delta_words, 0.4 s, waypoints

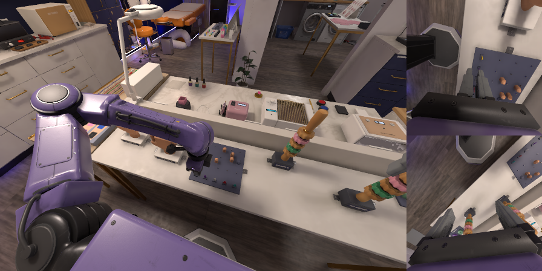R 373 223 75, 0 100 0, -65 0 76, 94. L -20 506 249, -2 100 0, 30 0 96, 13. Base. Camera 617, 0 76 65, 100 0 0

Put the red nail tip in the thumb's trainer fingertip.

R right 0 tipaway 0 L right 116 down 49 near 16 tipright 1
